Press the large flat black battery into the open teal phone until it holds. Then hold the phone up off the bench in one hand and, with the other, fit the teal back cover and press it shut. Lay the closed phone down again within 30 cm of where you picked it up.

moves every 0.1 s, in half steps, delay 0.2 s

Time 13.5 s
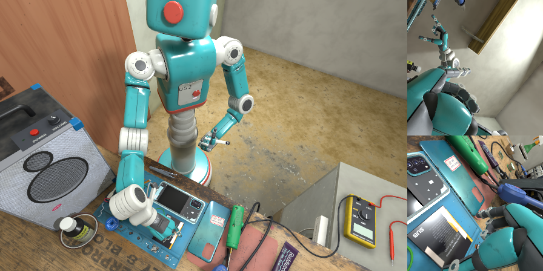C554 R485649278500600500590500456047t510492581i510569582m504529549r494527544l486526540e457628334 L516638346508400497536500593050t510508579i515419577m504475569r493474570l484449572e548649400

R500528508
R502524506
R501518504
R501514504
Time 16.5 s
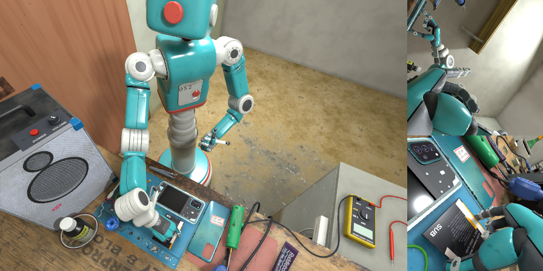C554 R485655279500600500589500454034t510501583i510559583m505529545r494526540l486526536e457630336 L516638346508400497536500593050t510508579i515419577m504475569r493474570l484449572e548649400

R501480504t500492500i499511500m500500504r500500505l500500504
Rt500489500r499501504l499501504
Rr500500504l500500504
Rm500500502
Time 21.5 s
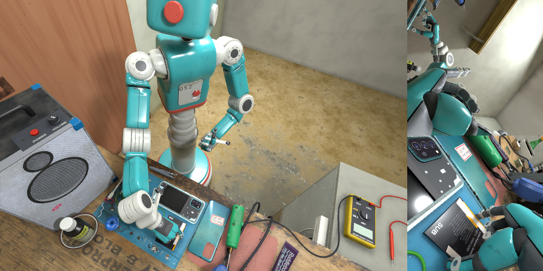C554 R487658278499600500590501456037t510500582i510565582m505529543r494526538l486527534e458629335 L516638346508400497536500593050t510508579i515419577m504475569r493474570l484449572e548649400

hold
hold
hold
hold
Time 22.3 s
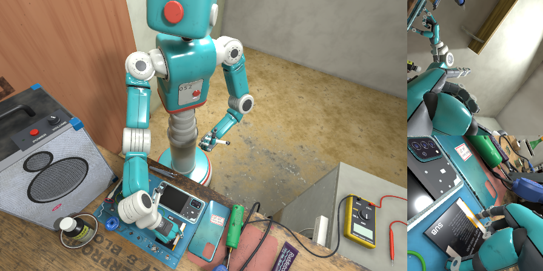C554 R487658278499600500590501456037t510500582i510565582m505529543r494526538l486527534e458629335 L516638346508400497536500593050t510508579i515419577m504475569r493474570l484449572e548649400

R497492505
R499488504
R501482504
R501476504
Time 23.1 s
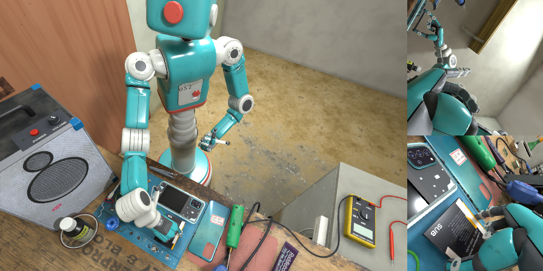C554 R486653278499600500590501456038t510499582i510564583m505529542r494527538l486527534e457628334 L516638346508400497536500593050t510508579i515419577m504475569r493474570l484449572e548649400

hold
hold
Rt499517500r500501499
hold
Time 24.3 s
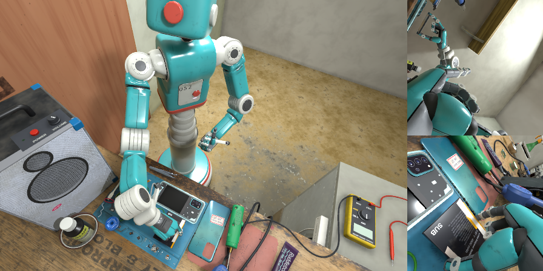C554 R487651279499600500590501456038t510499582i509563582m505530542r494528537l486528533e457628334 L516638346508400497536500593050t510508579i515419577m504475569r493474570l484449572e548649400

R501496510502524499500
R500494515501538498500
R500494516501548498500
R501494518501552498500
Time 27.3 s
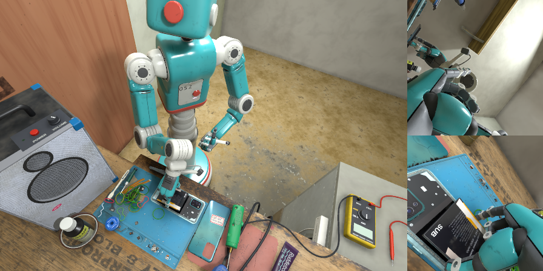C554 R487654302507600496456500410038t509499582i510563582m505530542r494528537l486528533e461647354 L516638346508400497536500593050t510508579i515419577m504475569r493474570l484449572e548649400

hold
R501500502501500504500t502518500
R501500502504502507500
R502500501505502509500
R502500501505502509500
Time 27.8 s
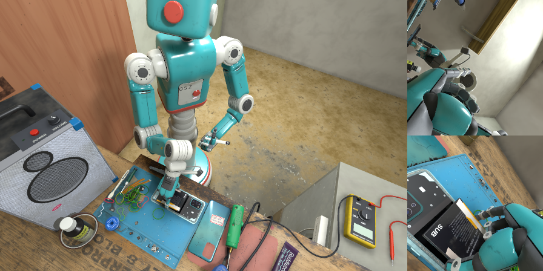C554 R487654301506600497456500410038t510499582i510563582m505530542r494528537l486528533e462646353 L516638346508400497536500593050t510508579i515419577m504475569r493474570l484449572e548649400

R503500503505502509500
R501502504505502511500
R501500502503502512500
R501502502505500509500
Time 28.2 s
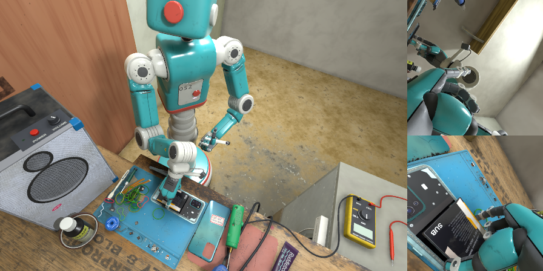C554 R487655302499600501454500411038t510499582i510563582m505530542r494528537l486528533e463645352 L516638346508400497536500593050t510508579i515419577m504475569r493474570l484449572e548649400

R501504502
R501504502501500502500
R501504502
hold
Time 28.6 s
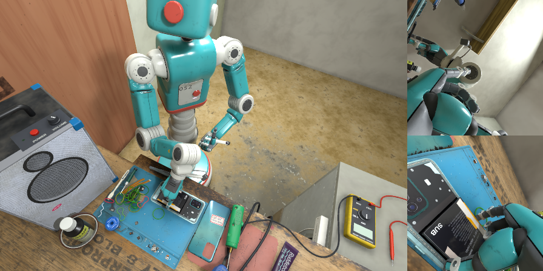C554 R487656302494600503454500411038t510499582i510563582m505530542r494528537l486528533e464645351 L516638346508400497536500593050t510508579i515419577m504475569r493474570l484449572e548649400

R499500502
R499500502
hold
Rt499518500
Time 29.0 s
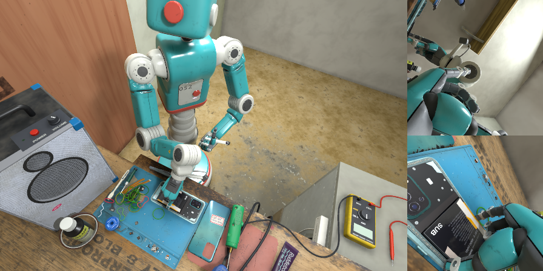C554 R487657302493600503454499411038t510499582i510563582m505530542r494528537l486528533e464645351 L516638346508400497536500593050t510508579i515419577m504475569r493474570l484449572e548649400

hold
Rt500509501i501492501
Rt501500500i500499500
Rt501498500i500502500
Rt501496500i500504500
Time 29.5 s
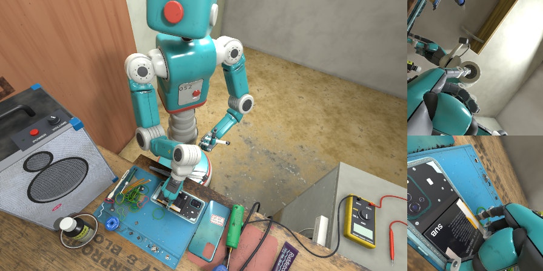C554 R487657302493600503454500411039t510498582i510564582m505530542r494528537l486528533e464645351 L516638346508400497536500593050t510508579i515419577m504475569r493474570l484449572e548649400

Rt500494499i500507499m500499502r500500501l500500501
Rt500494499i500505499m500499504r500499504l500499503
Ri500502500m500499505r500499503
Rt500499500m500500505l500499504
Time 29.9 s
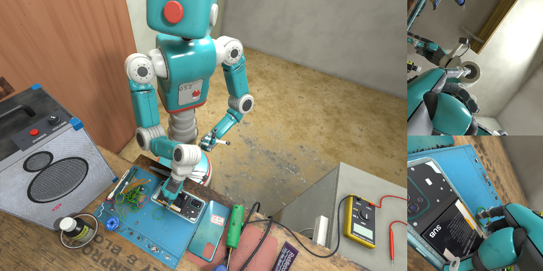C554 R487657302493600503454500411046t510494582i510569582m505529542r494528537l486528534e464645351 L516638346508400497536500593050t510508579i515419577m504475569r493474570l484449572e548649400

Rr500499504
hold
Rl501499502
R499496502m500500501
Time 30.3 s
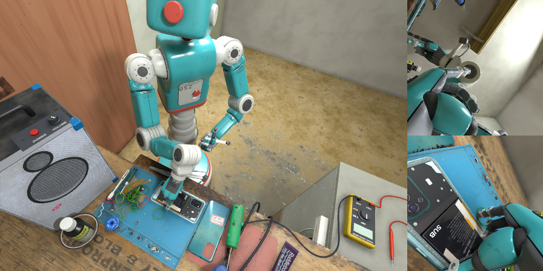C554 R487657302493600503454499411048t510491581i510570582m505529548r494526542l486526538e464645351 L516638346508400497536500593050t510508579i515419577m504475569r493474570l484449572e548649400

hold
R501496502
hold
hold
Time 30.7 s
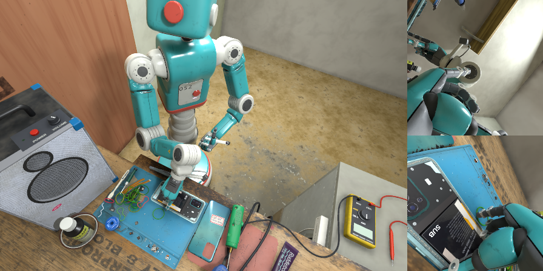C554 R487656302493600503454499411048t510492581i510570581m505529549r494526544l486525540e464645351 L516638346508400497536500593050t510508579i515419577m504475569r493474570l484449572e548649400

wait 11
Ri500500499
Rt499500499
hold
Ri500500499
Rt500500499
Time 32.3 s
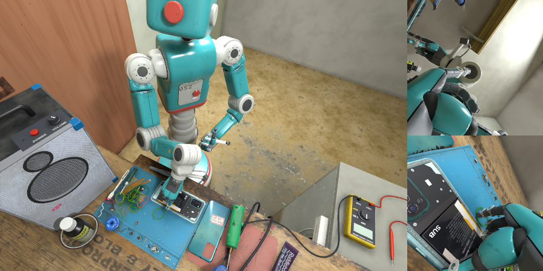C554 R487656302493600503454499411047t510492581i510569581m505529549r494526544l486525540e464645351 L516638346508400497536500593050t510508579i515419577m504475569r493474570l484449572e548649400

hold
Rt500502501i503497502m499496500r500497501
Rt501500501i505503500m499499503r499500504
Rt501495499m499500504r499501505
Rt501494498i502506498m500501505r500501505
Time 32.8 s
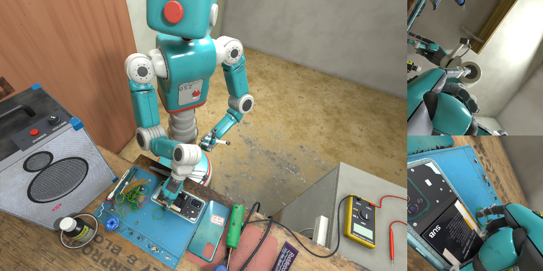C554 R487656302493600503454499411045t510493581i512568581m504527550r494524545l486525540e464645351 L516638346508400497536500593050t510508579i515419577m504475569r493474570l484449572e548649400

Rt500494498m500501504r500502505
Ri500503499m500500503r500501505
Rm500500503r500501504
Rt500498500i500502500m500499503r500500503
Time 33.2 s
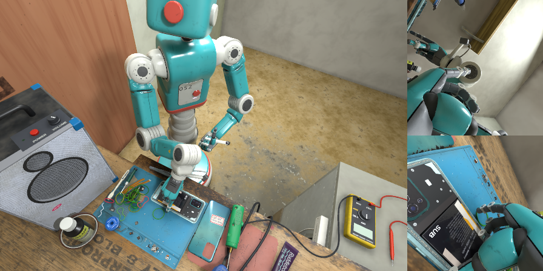C554 R487656302493600503454499411055t510487579i514574579m504528555r493527551l486525540e464645351 L516638346508400497536500593050t510508579i515419577m504475569r493474570l484449572e548649400

Rm500499503r500500503
Rt500498499i500503499m500499503r500500503
Rm500500503r500500503
Rm500500503r500500503
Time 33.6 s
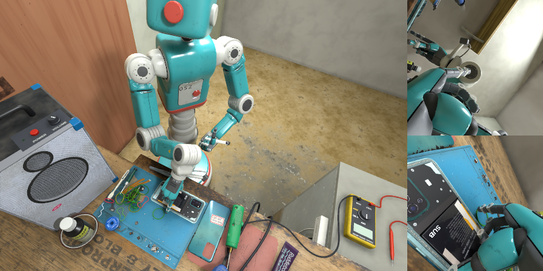C554 R487656302493600503454499411056t511486579i515577579m504527559r493527556l487525540e464645351 L516638346508400497536500593050t510508579i515419577m504475569r493474570l484449572e548649400

Ri500501499m500500503r500500503
Rm500500503r500500503
Rm500500503r500500503
R502500499499500496500m500500503r500500503
R506500498m500500503r500500503
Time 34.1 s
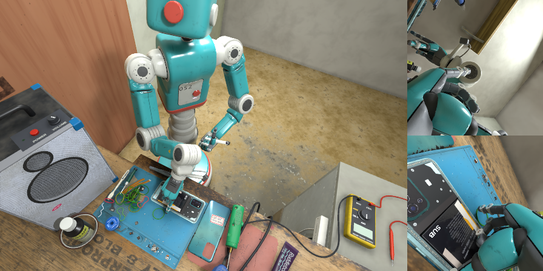C554 R487656302493600503454499411058t510484578i514577579m504527564r493527560l487525540e464645351 L516638346508400497536500593050t510508579i515419577m504475569r493474570l484449572e548649400

R508500498497500495500m500500503r500500503
R508500498497498495500m500500503r500500503
R508500498498498494500m500500503r500500503
R508500498499500496500m500501503r500500503
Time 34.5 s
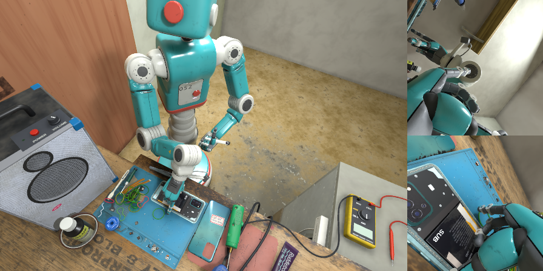C554 R489656301497600501454500411058t510484578i514577579m504527567r493527564l487525540e465645351 L516638346508400497536500593050t510508579i515419577m504475569r493474570l484449572e548649400

R508500498497500495500m500501503r500501503
R506502498m500501503r500501503
R502504501m500501503r500501503
R501506502m500501503r500501503
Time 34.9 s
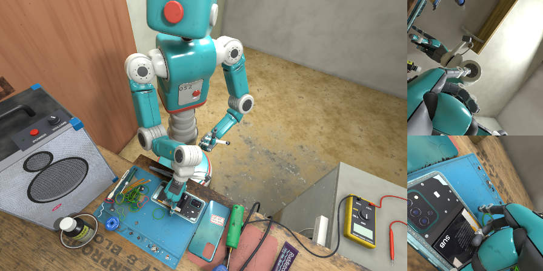C554 R490657300500600500455500411058t510484578i514577579m504528571r493527568l487525540e465645352 L516638346508400497536500593050t510508579i515419577m504475569r493474570l484449572e548649400

R499506502m500501503r500501503
R499506502m500501503r500502503
R499506502m500502503r500502503
R499508502r499502503
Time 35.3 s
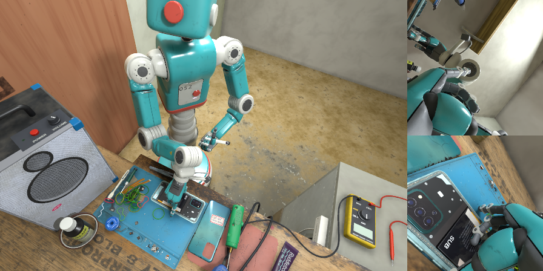C554 R491658300500600500455500411059t510484578i515577579m503528574r493529572l487525540e465645352 L516638346508400497536500593050t510508579i515419577m504475569r493474570l484449572e548649400

R499512502m500503504
R499514502m500504504r499502502
Rm499506505
Rm499507505r500503503
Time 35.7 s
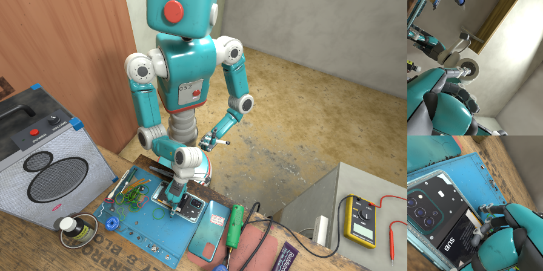C554 R491659300500600499455499411058t510484578i515578578m503527573r493529573l487525540e465645352 L516638346508400497536500593050t510508579i515419577m504475569r493474570l484449572e548649400

Rr500504503
Rr500505504
Rm499508505
hold
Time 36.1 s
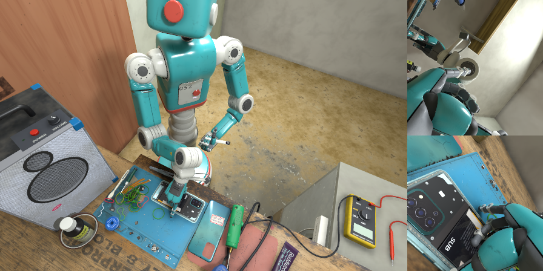C554 R491659300500600500455499411059t510484578i515578578m503527572r493529573l487525540e465645352 L516638346508400497536500593050t510508579i515419577m504475569r493474570l484449572e548649400

Rm500508505r500505504
Rm500507505r499505504
hold
R499500502m500506505r498505504
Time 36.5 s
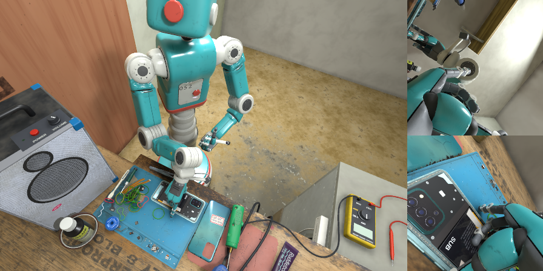C554 R491659300500600500455499411059t510484578i515578578m503528572r493530573l487525540e465645352 L516638346508400497536500593050t510508579i515419577m504475569r493474570l484449572e548649400

R499488502m500505504
R501486504494500502500m500504504
R502488508489500505500m500500502r499503502
R502494508489500505500m500498501r501500502
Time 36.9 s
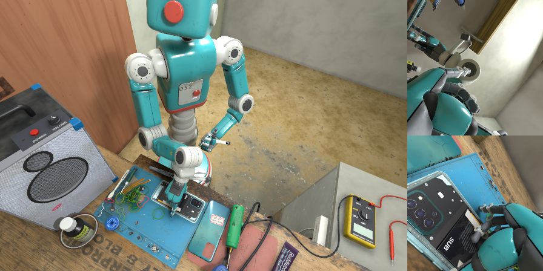C554 R491658300499600499455498411061t510484578i515578578m503533576r491534577l487525540e466645352 L516638346508400497536500593050t510508579i515419577m504475569r493474570l484449572e548649400

Rm500498501
Rm500499502
Rr500500501
hold
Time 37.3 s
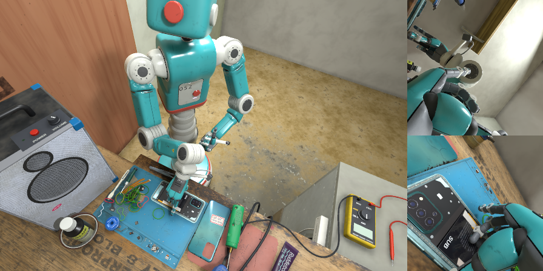C554 R491657300497600494455493411061t510484578i515578578m503532579r492535579l487525540e465646353 L516638346508400497536500593050t510508579i515419577m504475569r493474570l484449572e548649400

Rm500494495r501492495
Rt500501501m500492494r501492495
Rm500492494r501492495
Rt500500501m500493493r501493494
Rm500494493r502493494
Rt500498499m500494493r502494494
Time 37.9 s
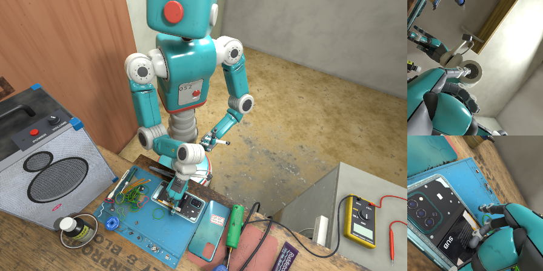C554 R491657300497600494455493411055t510485579i515578578m503524573r493526574l487525540e465646353 L516638346508400497536500593050t510508579i515419577m504475569r493474570l484449572e548649400

Rm500496494r501494493
Rr500494493
Rm500499497r500495494
Rm500500497r500497495
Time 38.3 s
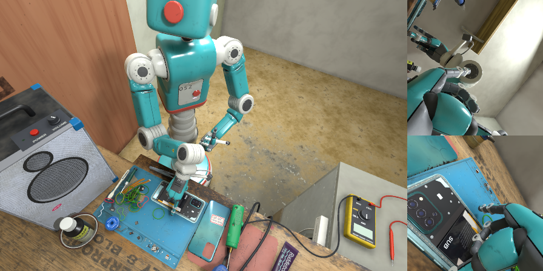C554 R491657300497600494455493411053t510485578i515578578m503517565r495518566l487525540e465646353 L516638346508400497536500593050t510508579i515419577m504475569r493474570l484449572e548649400

hold
Rm500500497r500500497
Rm500500497r500500497
hold
R501502504m500501497r500500497
R501506504r500500497
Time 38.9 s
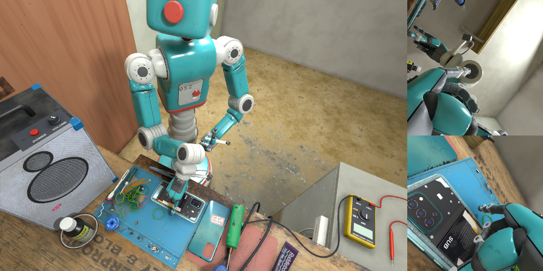C554 R491657300497600494455493411053t510484578i515578578m503517560r495515558l487525540e465646353 L516638346508400497536500593050t510508579i515419577m504475569r493474570l484449572e548649400

R501510504m500501497
R499510502m500501497r500501497
R499508502499500498500m500501497
R499504502m500501497r500501498
